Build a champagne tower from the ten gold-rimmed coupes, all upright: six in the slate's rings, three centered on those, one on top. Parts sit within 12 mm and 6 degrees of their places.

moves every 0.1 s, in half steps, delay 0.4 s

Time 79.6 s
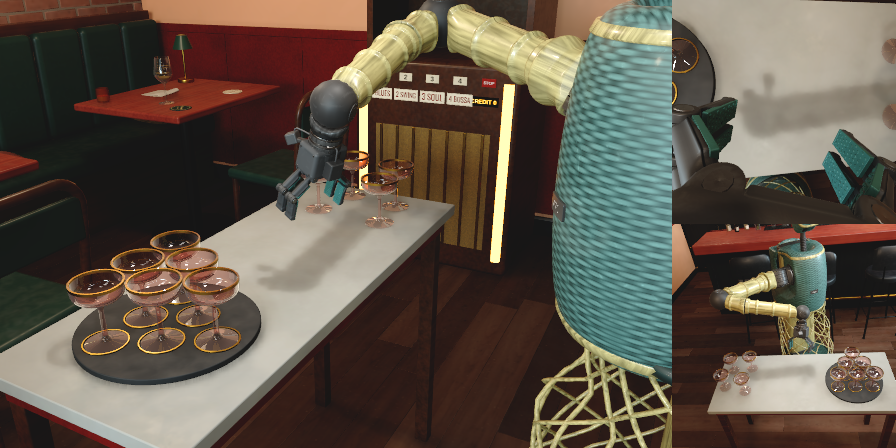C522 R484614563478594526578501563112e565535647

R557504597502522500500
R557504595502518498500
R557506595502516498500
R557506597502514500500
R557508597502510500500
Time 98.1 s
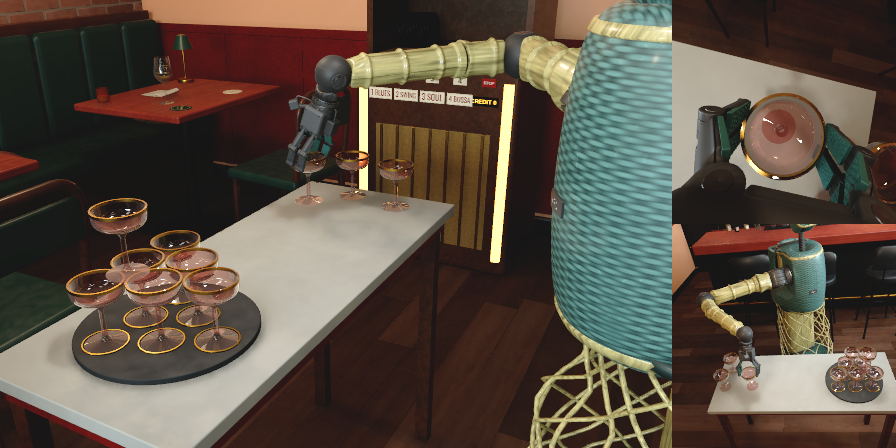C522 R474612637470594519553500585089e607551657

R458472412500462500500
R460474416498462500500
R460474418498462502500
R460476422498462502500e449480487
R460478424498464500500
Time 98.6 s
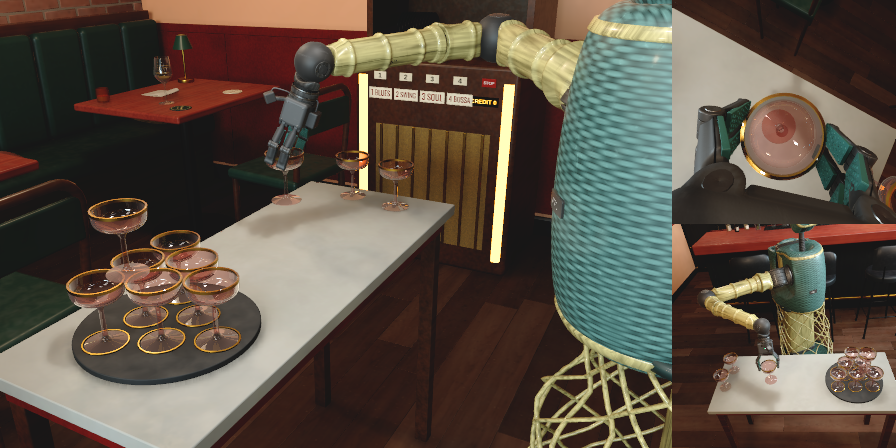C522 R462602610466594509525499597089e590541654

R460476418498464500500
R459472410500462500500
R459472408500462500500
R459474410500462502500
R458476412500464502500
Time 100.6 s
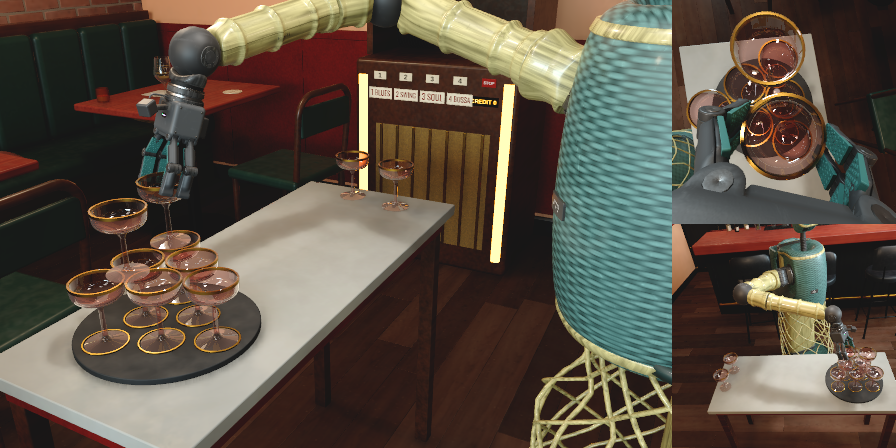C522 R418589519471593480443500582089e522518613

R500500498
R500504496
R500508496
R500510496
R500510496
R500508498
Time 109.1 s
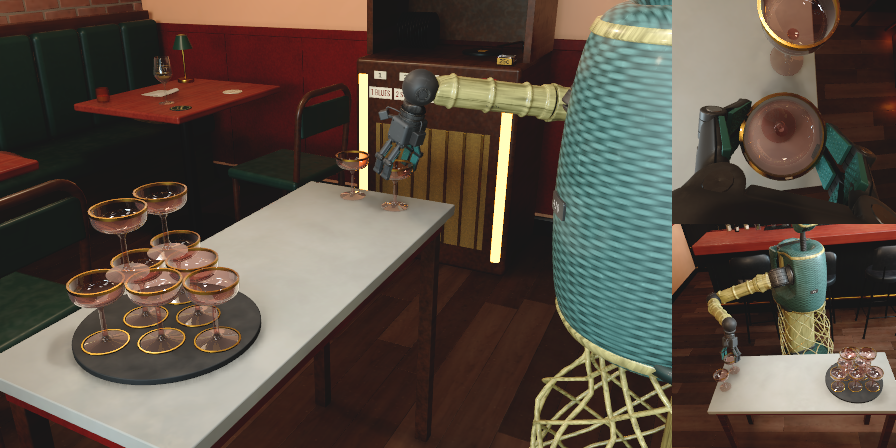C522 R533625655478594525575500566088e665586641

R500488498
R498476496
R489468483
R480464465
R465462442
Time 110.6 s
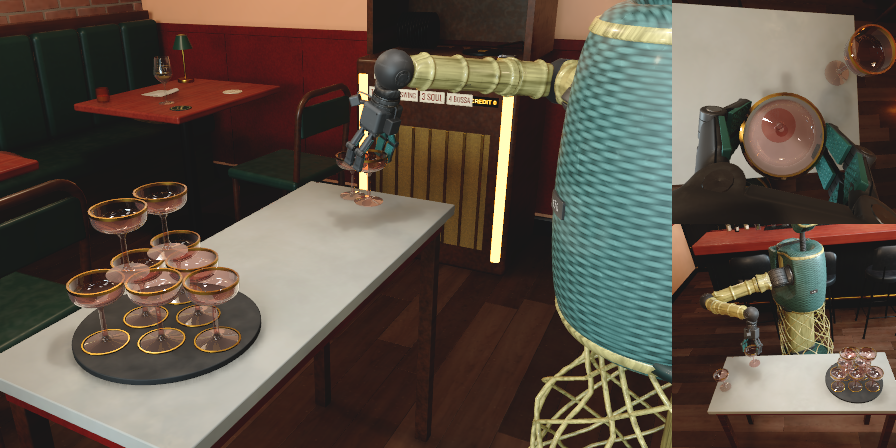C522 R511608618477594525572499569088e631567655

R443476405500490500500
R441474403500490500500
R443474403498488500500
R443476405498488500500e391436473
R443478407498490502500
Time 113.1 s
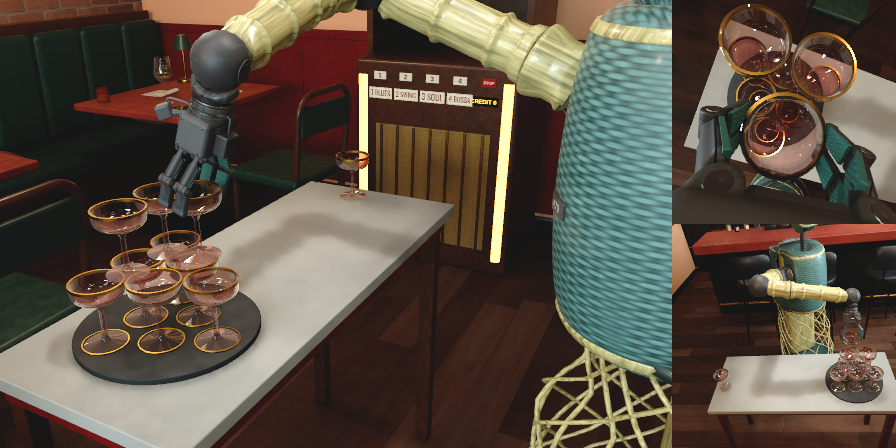C522 R433587498471594516547500588088e509508592

hold
hold
R500500500
R498504502
R496506502
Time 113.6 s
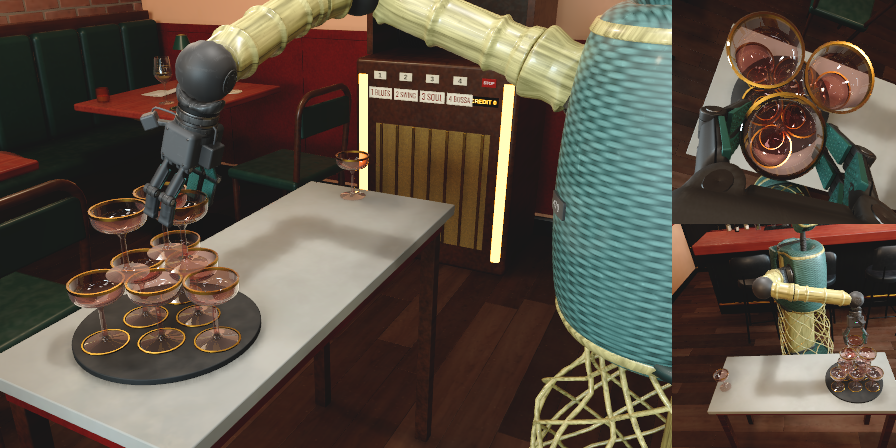C522 R431589497470594516546500589088e507510590

R496508500
R498510500
R500510500
R500508500
R500504500
hold
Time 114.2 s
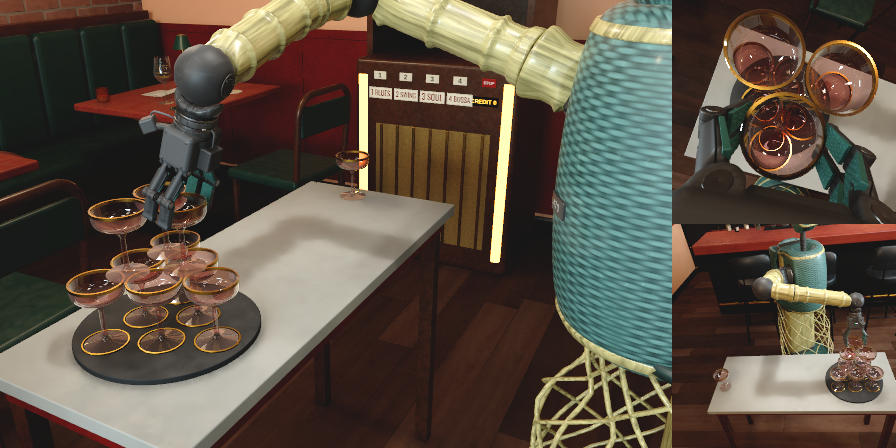C522 R430591498470594516547500589088e507511590

hold
hold
R502500500500500500514
hold
hold
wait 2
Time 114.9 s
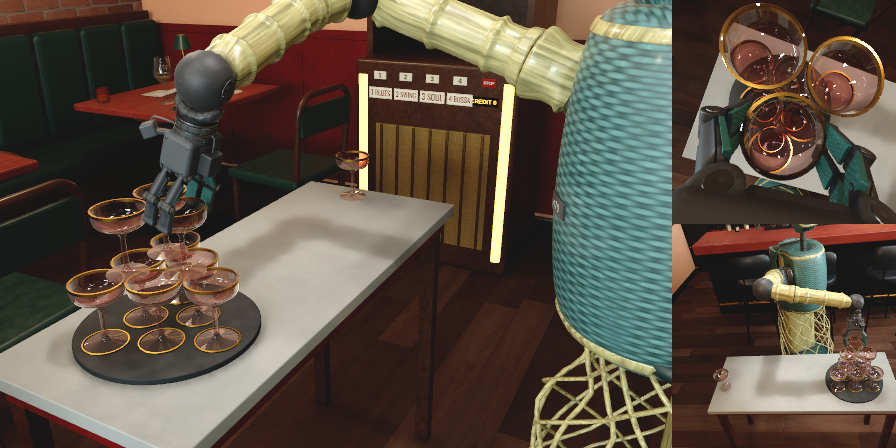C522 R430592498470594516546500589088e506511590

hold
R500488498
R500474500
R502462502
R504458506
R509464518
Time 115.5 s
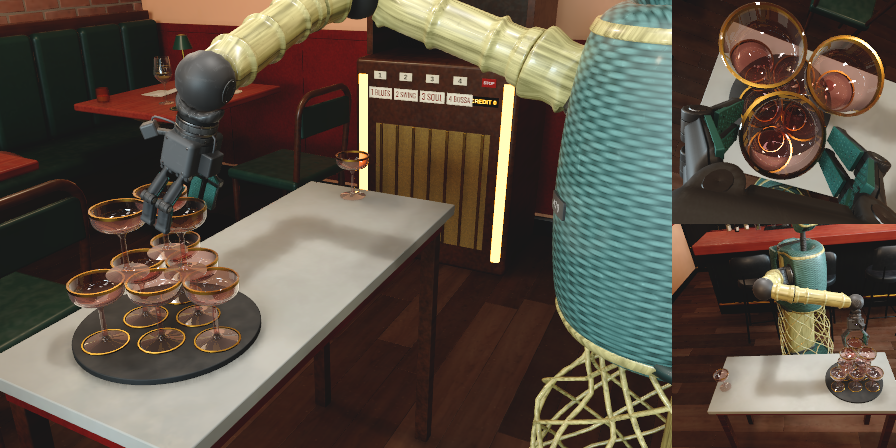C522 R430592498470594516547500589102e507511590

R514474533
R523484551
R529490565
R534496580e552512571
R539502592e560518579
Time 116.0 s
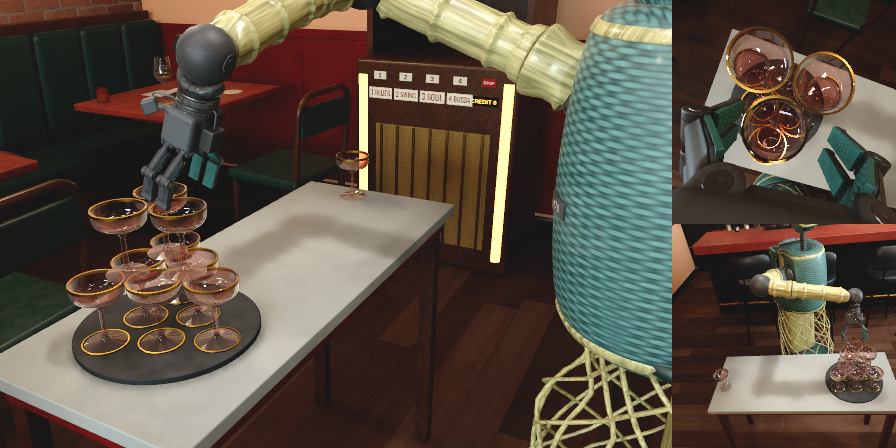C522 R432582502470594516546500589102e511507594

R541508596500502498500e564518579
R543510596500504498510e568516575
R543512596500506500500e570524573
R541512596502506500500
R541516596502506500500
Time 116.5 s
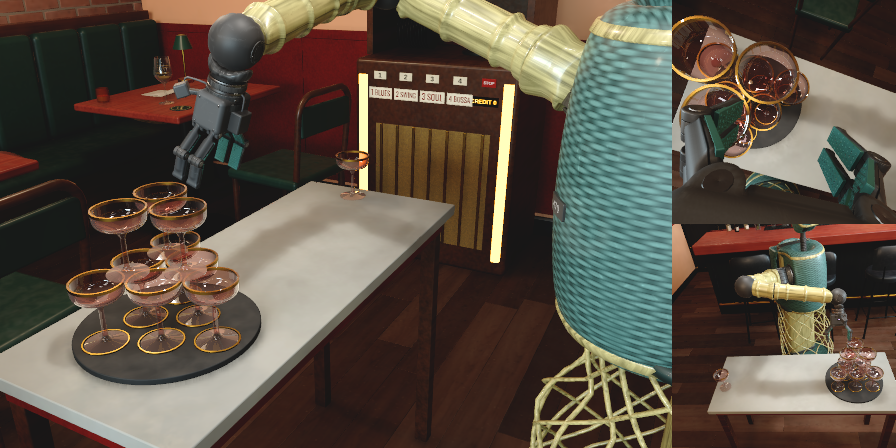C522 R441582525470594515547500588102e526509613

R541518594500506500500
R541516594500506500500
R543516596502506500500
R543518596502508500500e581542552
R543520594502508498500e581546548
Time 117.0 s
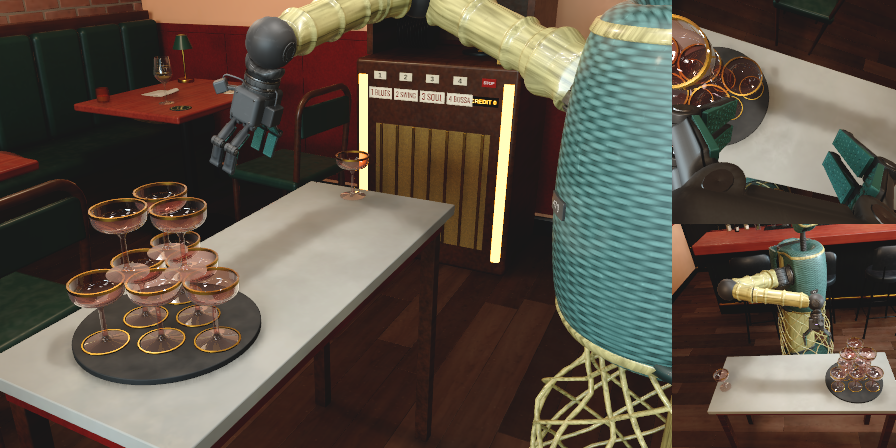C522 R452586551470594517551501586112e546516633

R541520594502508500500
R541518594502508500500
R541516594502508500500
R541518596500508500500
R541520596500506500500
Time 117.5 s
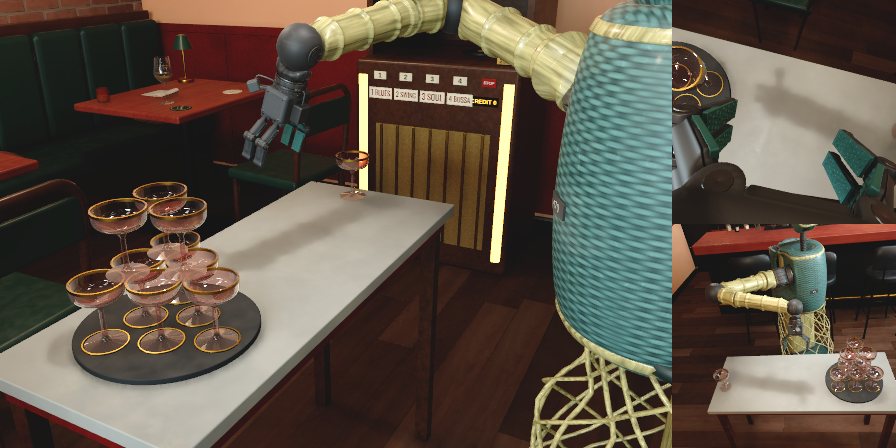C522 R465592580471594519557501582112e570528647

R543520596502506500500
R543520594502508500500
R541518592502508500500
R541518594502508500500
R541520594502508500500
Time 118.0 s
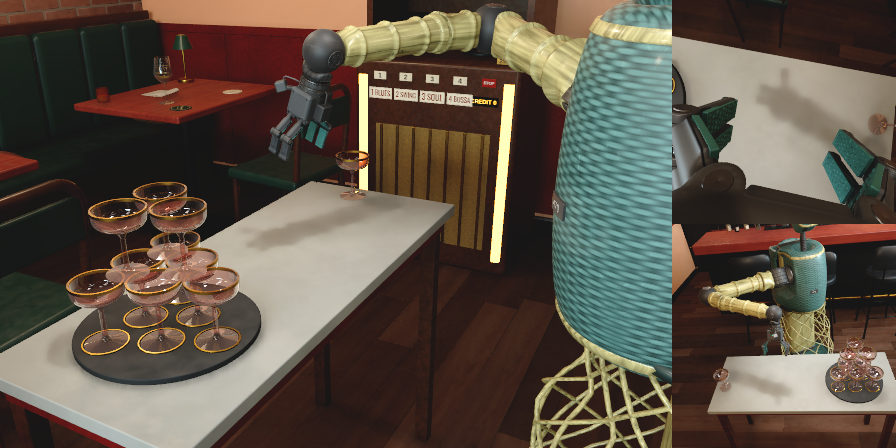C522 R475597604472594521562501579112e594541655

R543522594502508500500
R541522594502506500500
R541522592502506500500
R541522594502506500500
R541522594e556536491
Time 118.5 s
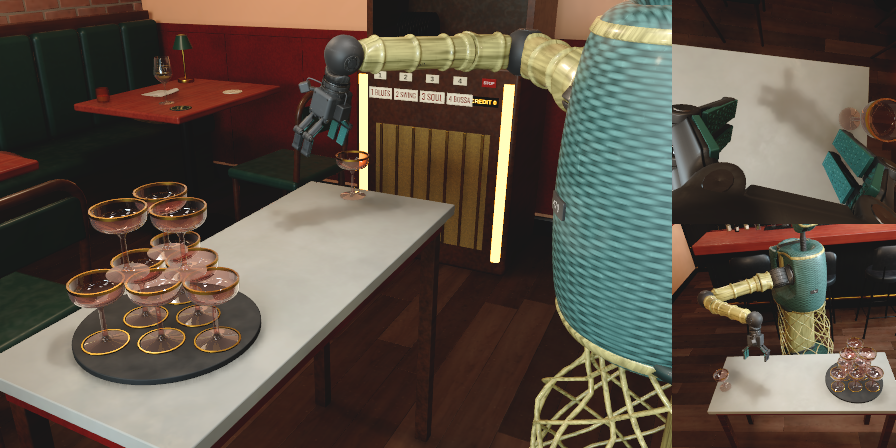C522 R487602631474594523567500574112e615556657

R541524592500504500500e556530491
R541528590
R540530586502502500500
R534528574
R527528561
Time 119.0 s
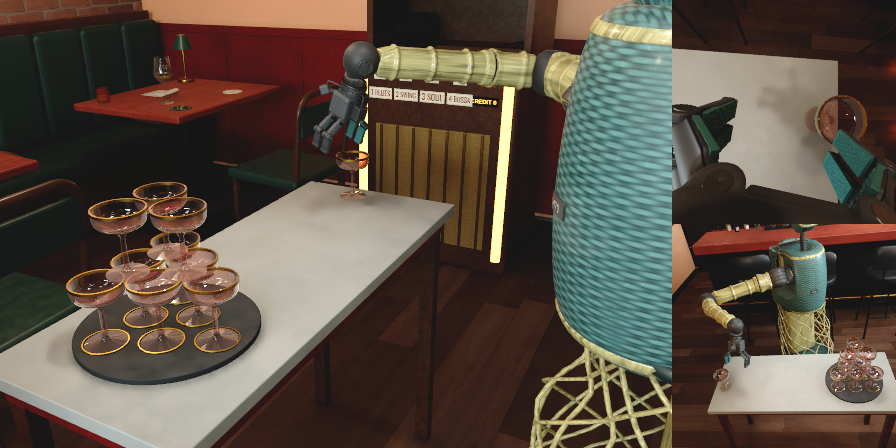C522 R498609657475594524570501571112e631567655

R518524537
R509518516
R504508500
hold
R499494490
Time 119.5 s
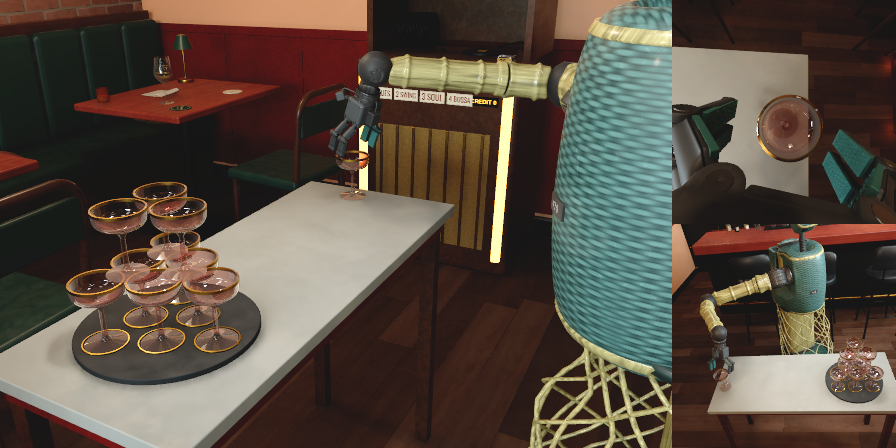C522 R506618676475594524571501571112e640572652

hold
hold
hold
R498498492
R497498490
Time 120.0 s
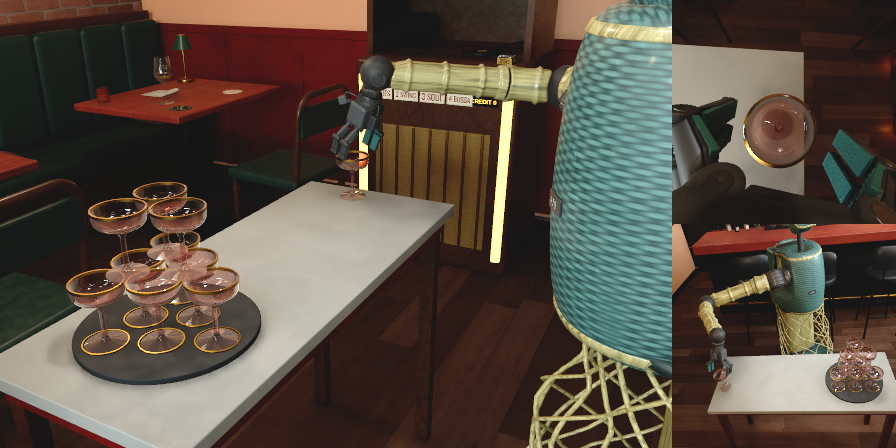C522 R507619678475593525571500571112e641573652

R500498492
hold
hold
hold
hold
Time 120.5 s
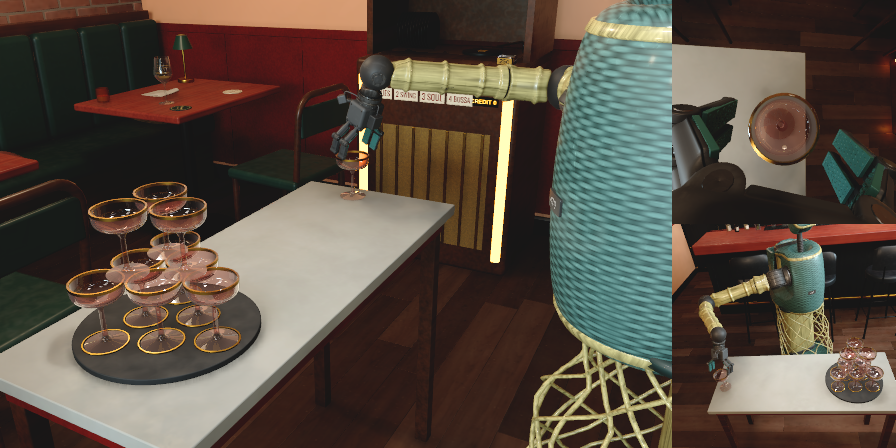C522 R506618676475593525571500571112e640573652

R498506500
R498510502
R498514502500500500495
R498514502
R498514502
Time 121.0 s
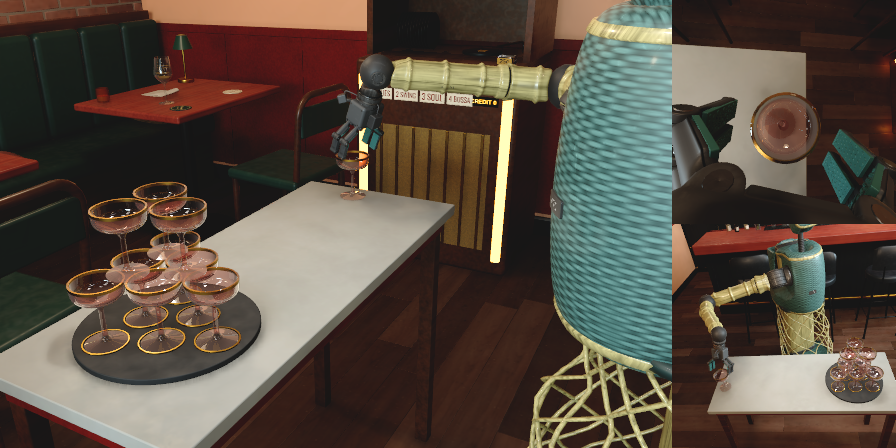C522 R506618676475593525571500571112e640573652

R498512500
R498512500500500500492
R498512502
R498512502
R498510500
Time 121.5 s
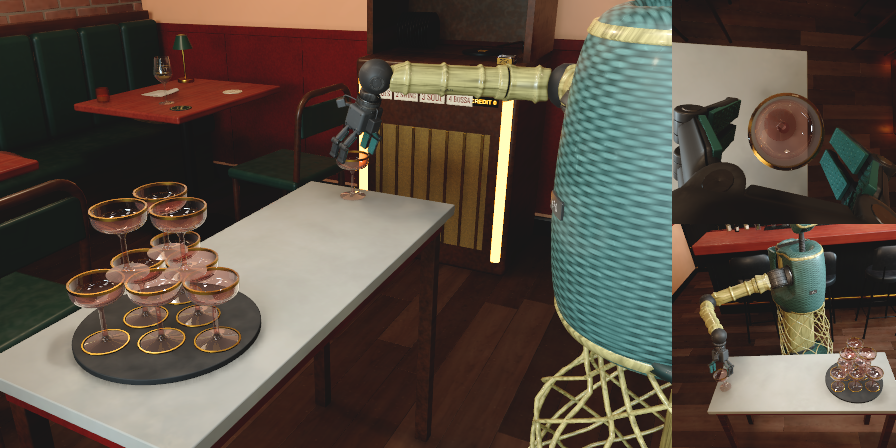C522 R506622676475593525571500571107e640572652

R500506498
R500502496
hold
R500498496500500500487
hold
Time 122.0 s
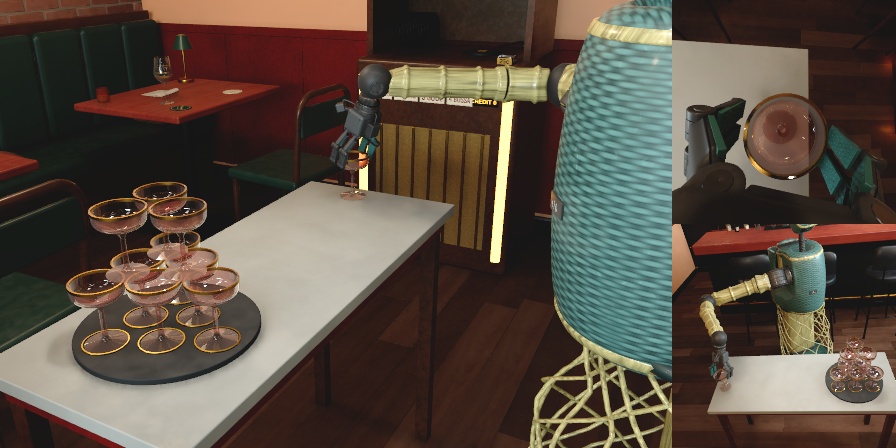C522 R505625677475593525571500571099e640572653

hold
R500500496500500500494
hold
hold
hold
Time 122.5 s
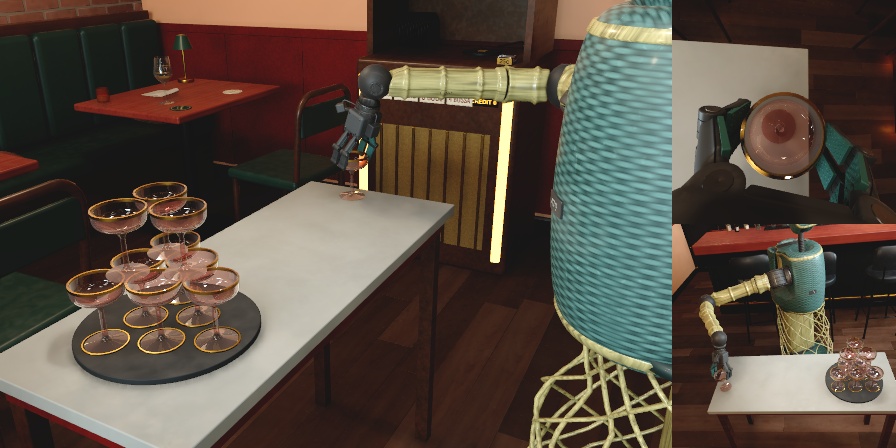C522 R505625677475593525571500571089e640572653

hold
R500502498
R500504500
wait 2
R500492500
R500480498
R493468488
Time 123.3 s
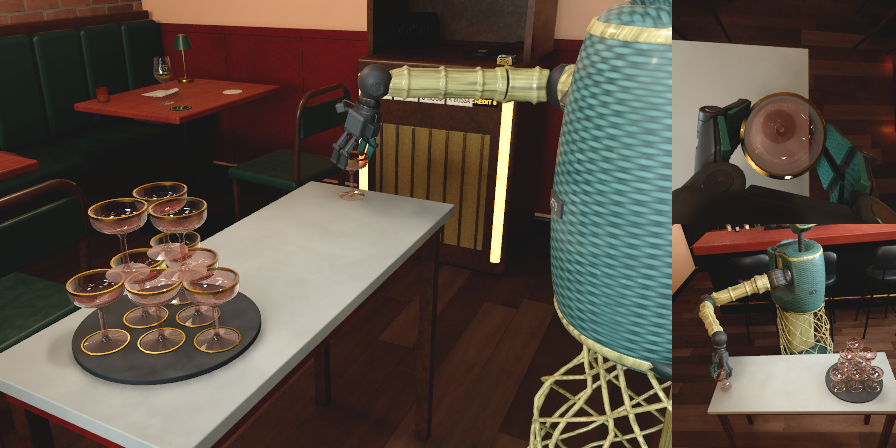C522 R505625677475593525571500571089e640572653

R486462471
R473456447
R464454426
R458452414500498500500
R455452408500494500500
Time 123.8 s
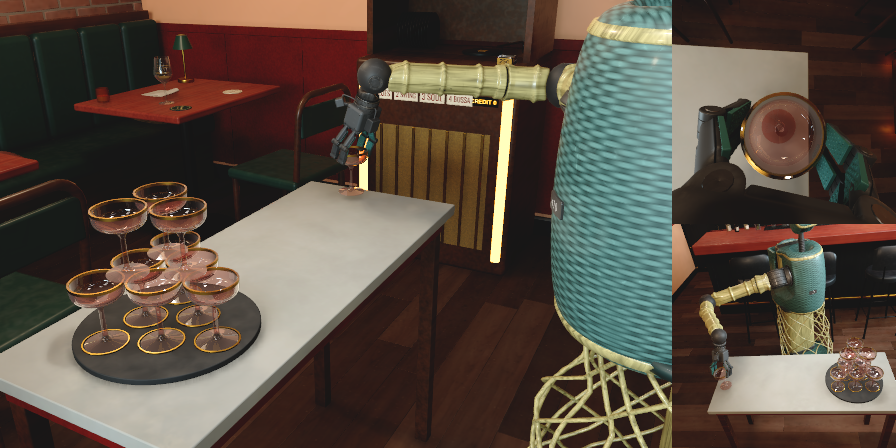C522 R503618673475593525571500571089e638571653

R453452404500492500500
R453456404500490500500
R453458406500486500500
R453460408500482500500
R453460408500480500500
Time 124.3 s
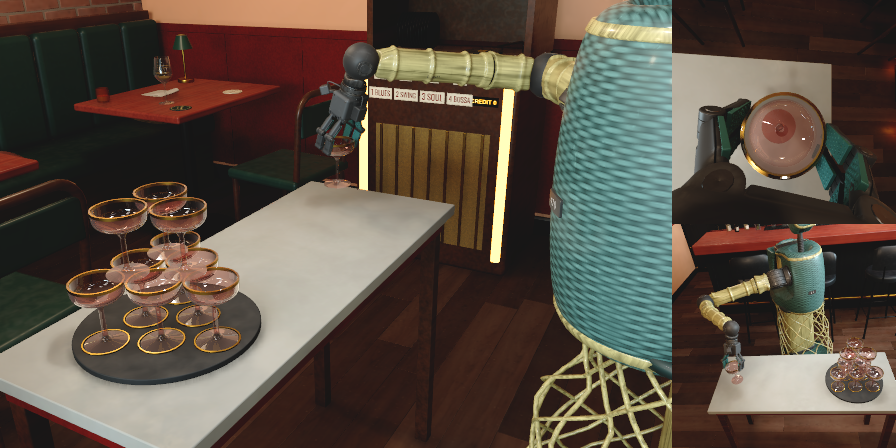C522 R493606653474593524568500573089e625563656

R453462410500478500500
R454464412498476500500
R456464414498476500500
R456464416498478500500
R456466418498478500500
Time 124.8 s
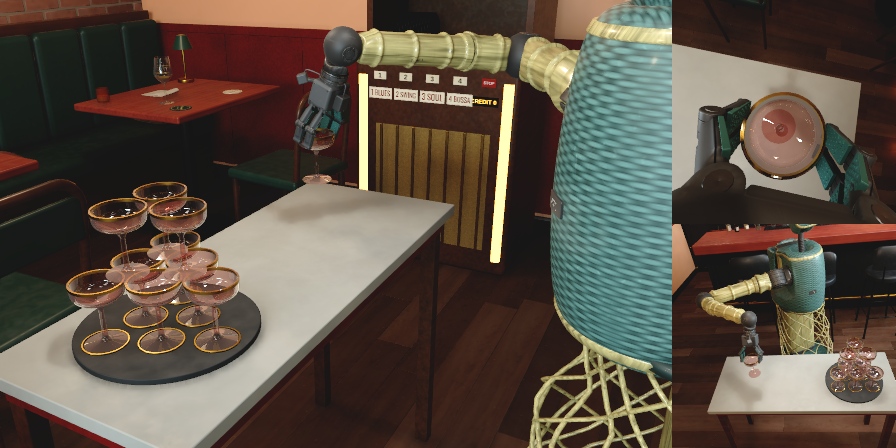C522 R480595627470593521555499583089e608551657

R454466420498478500500
R454466416498476502500
R453460408500476502500
R455458404500476500500
R455458402500476500500
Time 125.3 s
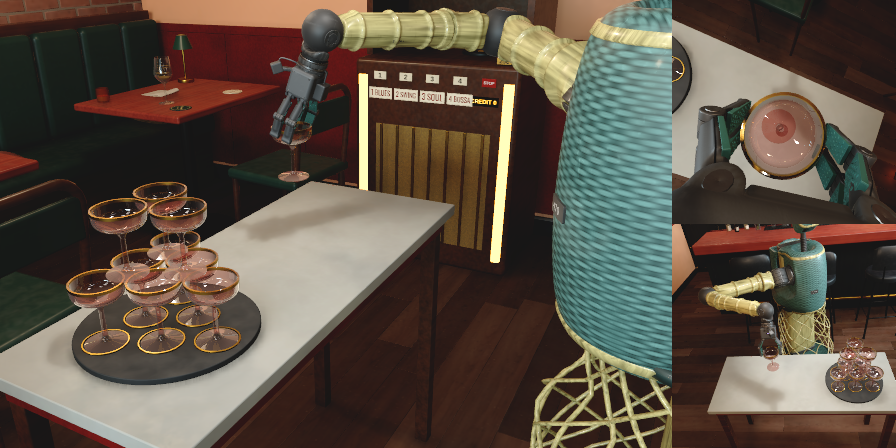C522 R467585603467594513536500593089e591538654

R455460406500478500500
R455460410500478502500e430460467
R456462412498478502500
R453464410498478500500
R453462406500480500500
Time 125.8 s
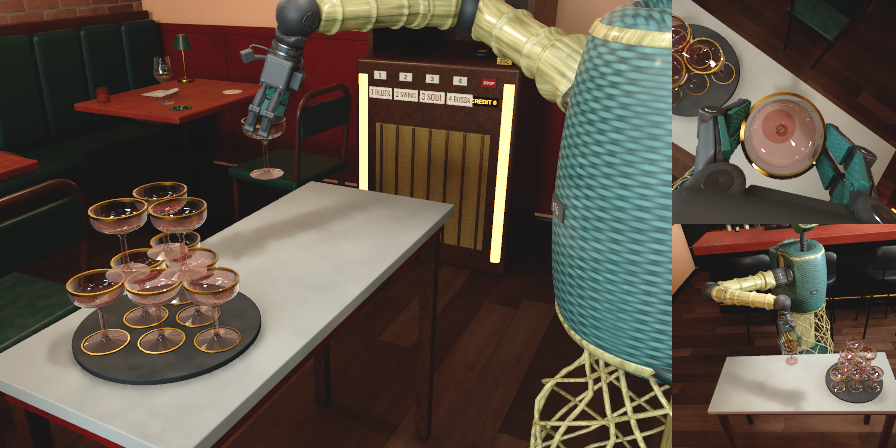C522 R455575577465594506515499599089e571524646

R455462406500482502500
R457464408500484502500
R455466410500488500500e431470445
R453466406500492500500
R451470404
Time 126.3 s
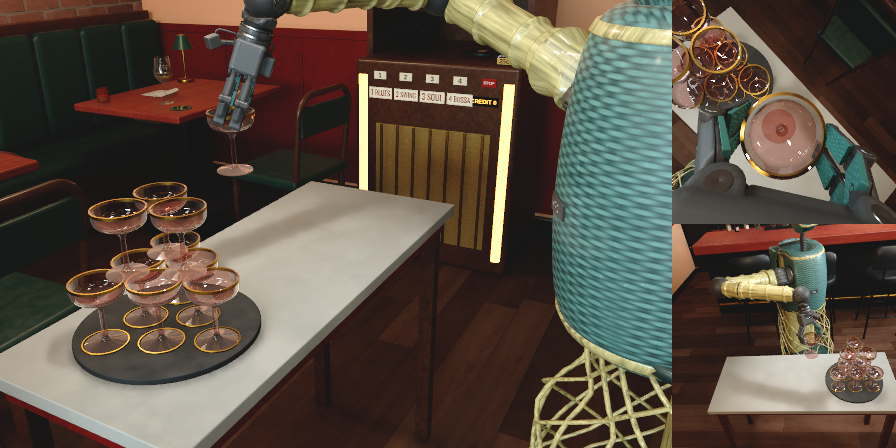C522 R442565553465594499495500600089e552512634

R453470404
R455476406
R455482410
R460490420
R467498434e455498450
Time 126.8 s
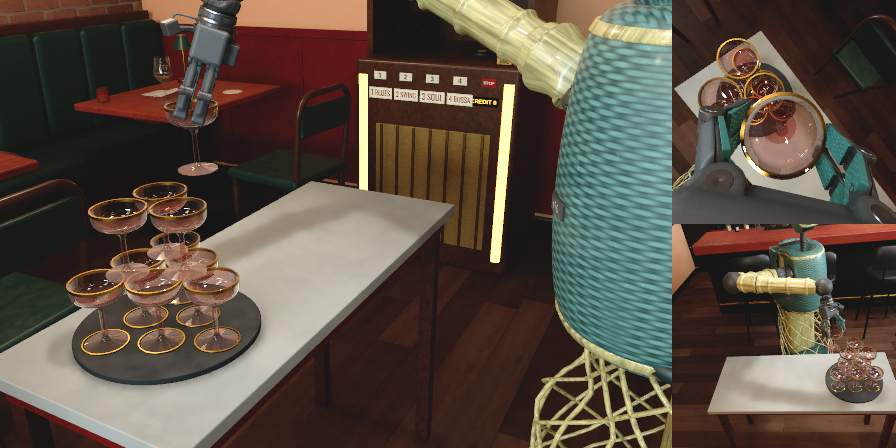C522 R429556527465594496489500599089e533503616

R476508451498498502500e466506466
R482518465e477506475
R491522478e485508485
R495520488
R500510496
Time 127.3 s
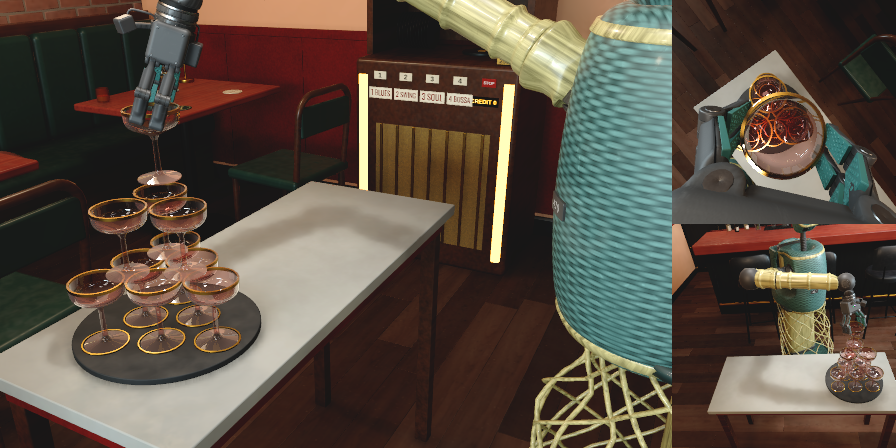C522 R419555507465594496488500599089e519499600

R502502500
hold
hold
hold
hold
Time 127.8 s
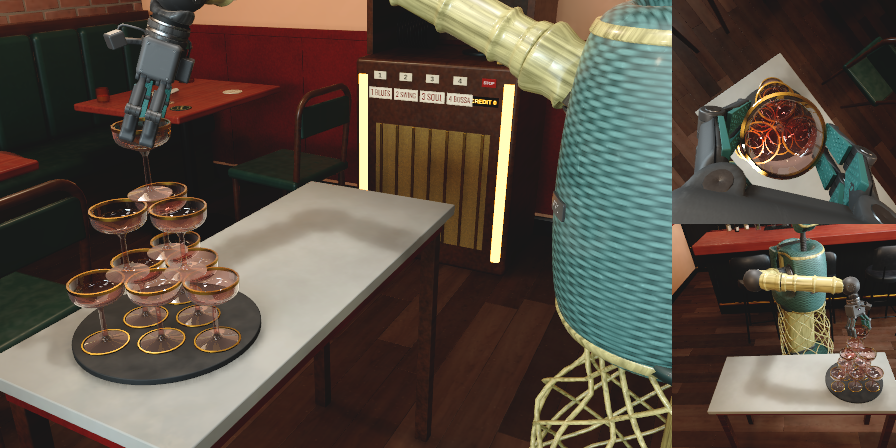C522 R418559504465593495488500599089e517501598

hold
R502498502
hold
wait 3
R500500500
R500506500
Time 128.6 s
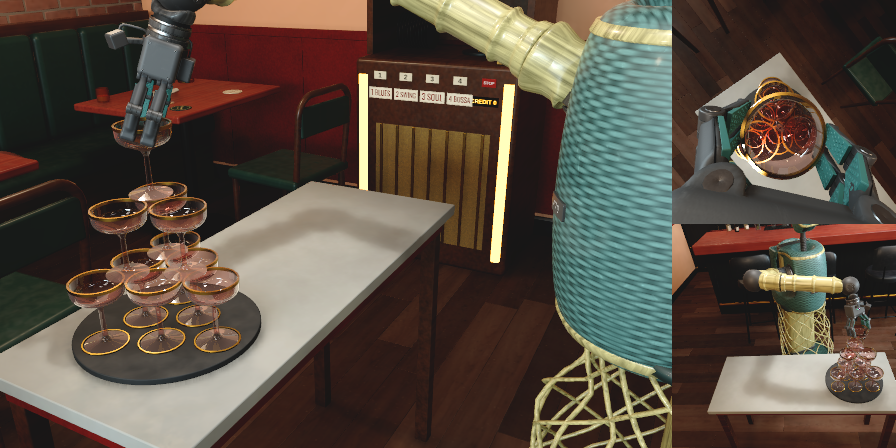C522 R418559505465593495488500599089e517501598

R502510500
R502510500
R500508500
R500508500
R500506498
hold
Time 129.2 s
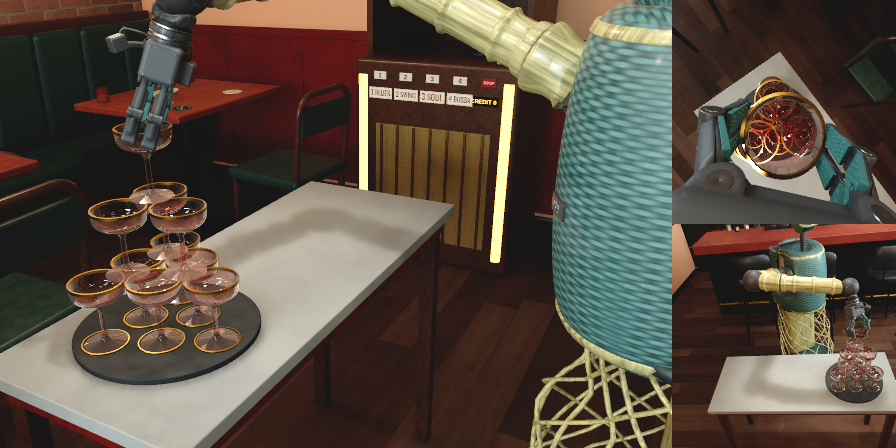C522 R418561505465593495488500599089e517502598

R502500498
hold
hold
R500500500
R500500500500500500513
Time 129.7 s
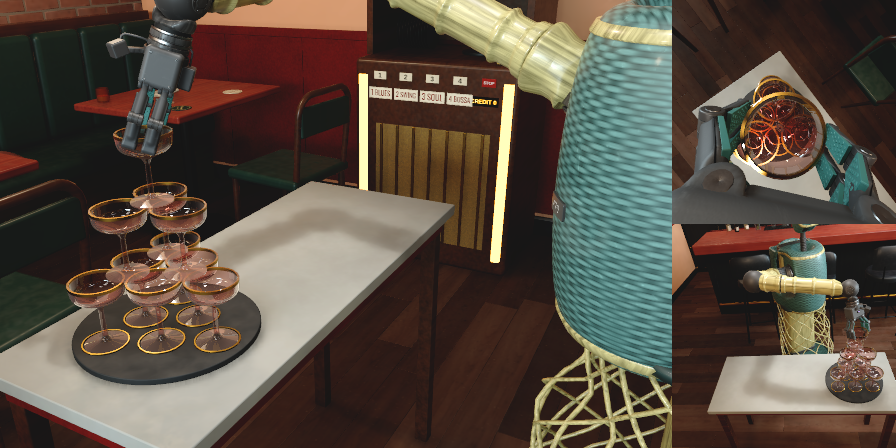C522 R418563505465593496488500599089e517502598

hold
hold
hold
hold
hold
R500486500
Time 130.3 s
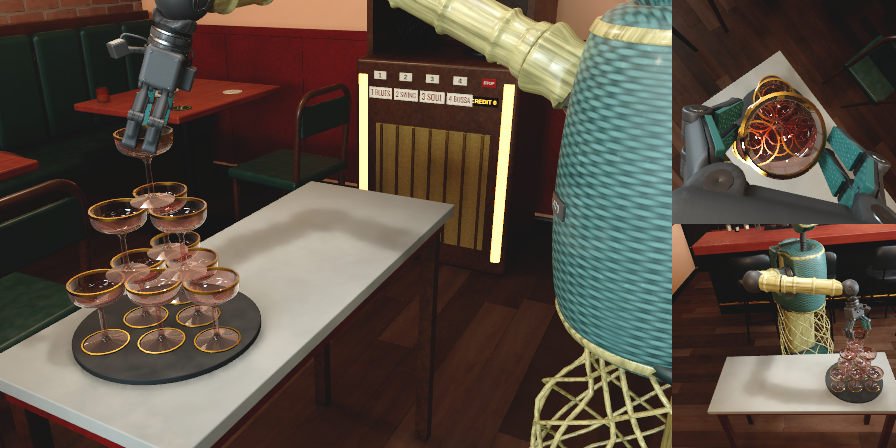C522 R418563505465593496488500599102e517502598

R500470500
R502444498
R504424498500500500503
R516422499500500500503
R534436504502502500506
R564448507
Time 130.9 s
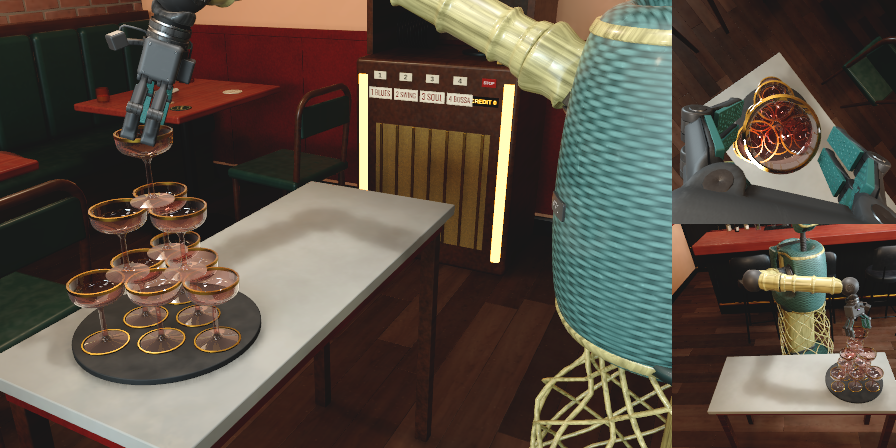C522 R418556505464593496488500599102e518500598

R589458510500500500507e548482542
R603464511e553488549
R607472511e554488547
R601476509
R588478508
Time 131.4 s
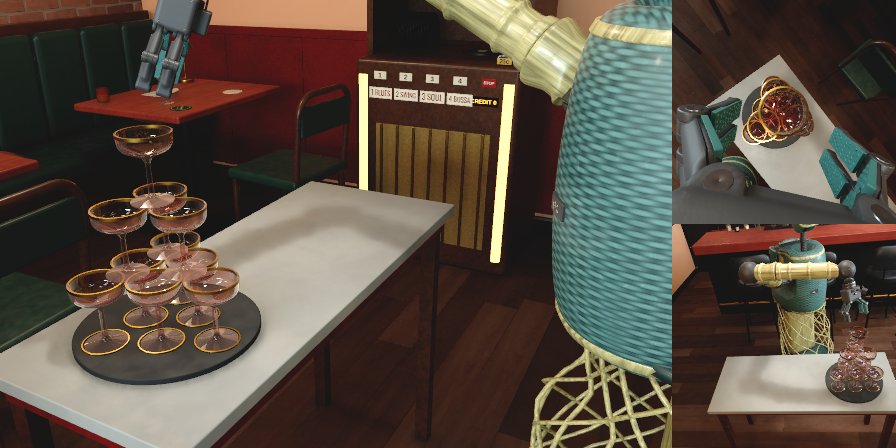C522 R434539507464593496489500599107e526492603

R564484507
R540492504
R518498501
hold
hold
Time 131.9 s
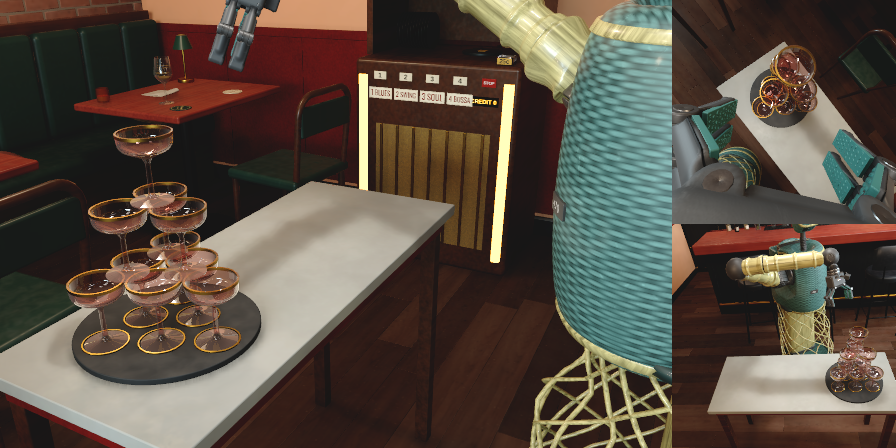C522 R455533509463593496488500599112e540489613

hold
hold
hold
hold
hold
